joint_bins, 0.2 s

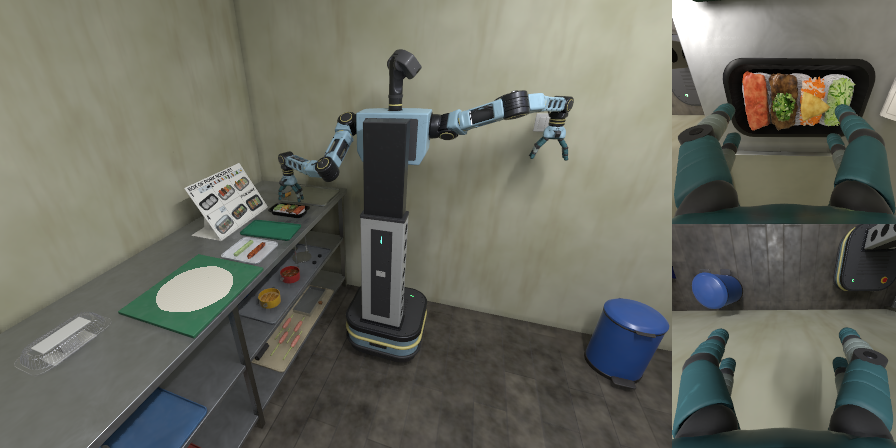R joints 47 124 -62 85 -66 83 55, 214 -672 1134, 0 0 -100, 0 100 0, 112, tips 19 -66 131, 19 66 131, -19 66 131, -19 -66 131. L joints -55 1 77 113 -127 94 26, -35 549 899, 0 0 -100, 0 100 0, 105, tips 19 62 132, 19 -60 132, -19 -59 132, -19 59 132. Torso joints 791. Base. Camera -1490 -344 1576, 82 35 -45, 37 -93 -5

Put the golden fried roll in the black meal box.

128 128 128 128 128 128 128 255 128 128 128 128 128 128 128 128 128 128 128 128 128 128 128 128 128 128 128 255 128 130 127 128 128 128 128 128 128 128 128 128 128 128 128 128
